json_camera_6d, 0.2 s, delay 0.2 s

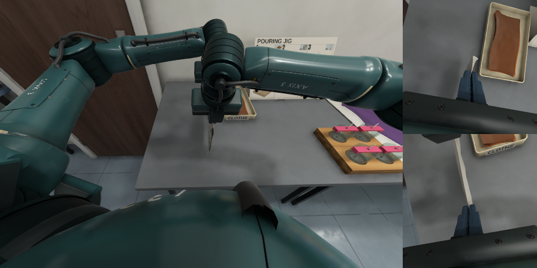R 34 -45 408, 1 31 95, 100 0 -1, 2. L 35 -174 520, 1 23 97, 100 0 -1, 2. Base. Head 17 49. Camera 450, 0 -66 -75
{"right": {"position": [0.034, -0.045, 0.408], "rotation": [0.004, -0.951, 0.310, 1.000, 0.003, -0.006], "gripper": 0.002}, "left": {"position": [0.035, -0.174, 0.520], "rotation": [0.006, -0.973, 0.230, 1.000, 0.004, -0.010], "gripper": 0.002}, "base": [0.000, 0.000, 0.000], "head": [0.299, 0.849]}

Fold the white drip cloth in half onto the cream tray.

{"right": {"position": [0.034, -0.045, 0.408], "rotation": [0.004, -0.950, 0.311, 1.000, 0.003, -0.006], "gripper": 0.000}, "left": {"position": [0.035, -0.174, 0.520], "rotation": [0.005, -0.973, 0.230, 1.000, 0.003, -0.010], "gripper": 0.000}, "base": [0.074, -0.059, 0.000], "head": [0.296, 0.850]}
